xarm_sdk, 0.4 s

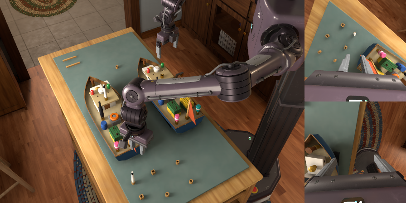R 500 -147 133, 0 0 -100, -60 -80 0, 110. L 538 485 177, 0 0 -100, 92 -38 0, 32. Base. Camera 382 1089 1135, 11 -66 -75, -99 -15 -1
right.set_servo_cartesian([500.4, -147.0, 132.9, -179.9, 0.2, -37.2])
right.set_gripper_position(850)
left.set_servo_cartesian([537.9, 484.7, 176.7, -180.0, 0.3, 67.4])
left.set_gripper_position(246)
base.move(0.0, 0.0, 0.0)

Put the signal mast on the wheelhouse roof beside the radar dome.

right.set_servo_cartesian([500.7, -146.9, 132.7, -180.0, 0.2, -37.2])
left.set_servo_cartesian([551.9, 537.3, 138.1, -180.1, -0.1, 67.5])
base.move(0.0, -0.2, 0.0)
